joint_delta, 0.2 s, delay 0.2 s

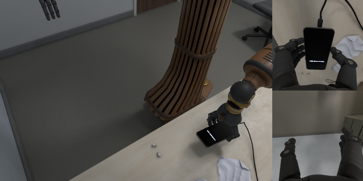R joints 53 0 61 0 -114 -90, 699 -236 364, 0 0 -100, 0 100 0, 126, tips 0 -75 145, 23 74 147, 0 74 147, -23 74 147. L joints -23 56 85 58 -64 -103, 316 586 84, 0 0 -100, 14 99 0, 73, tips 0 46 145, 23 -45 147, 0 -44 146, -23 -44 146. Torso joints 915. Camera 873 791 849, -37 -56 -74, -84 55 0

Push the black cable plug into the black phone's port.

R500500500501500500500 L562461472467460655485t500482498i500512499m500511499r500512499
